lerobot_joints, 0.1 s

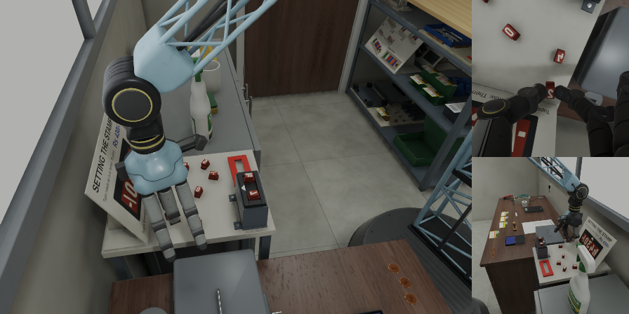R joints 17 66 7 62 -6 55 -100, 886 -186 66, -5 3 -100, -1 100 3, 8, tips 0 -17 176, 30 105 172, 0 15 178, -30 100 174. Torso joints 603. Camera 931 253 598, -30 -67 -68, -91 41 -1
{"j1.pos": 16.6, "j2.pos": 65.6, "j3.pos": 7.1, "j4.pos": 62.5, "j5.pos": -6.5, "j6.pos": 55.5, "j7.pos": -100.4, "grip.pos": 5, "thumb_x.pos": 0.0, "thumb_y.pos": -16.9, "thumb_z.pos": 175.7, "index_x.pos": 30.3, "index_y.pos": 105.4, "index_z.pos": 172.0, "middle_x.pos": 0.0, "middle_y.pos": 14.7, "middle_z.pos": 177.8, "ring_x.pos": -30.3, "ring_y.pos": 100.1, "ring_z.pos": 173.7, "t1.pos": 603.3}

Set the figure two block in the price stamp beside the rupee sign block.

{"j1.pos": 18.4, "j2.pos": 65.1, "j3.pos": 9.1, "j4.pos": 63.2, "j5.pos": -9.4, "j6.pos": 55.7, "j7.pos": -110.0, "grip.pos": 0, "thumb_x.pos": 0.0, "thumb_y.pos": -9.3, "thumb_z.pos": 172.8, "index_x.pos": 30.3, "index_y.pos": 108.2, "index_z.pos": 170.4, "middle_x.pos": 0.0, "middle_y.pos": 3.5, "middle_z.pos": 173.4, "ring_x.pos": -30.3, "ring_y.pos": 95.7, "ring_z.pos": 176.4, "t1.pos": 603.3}
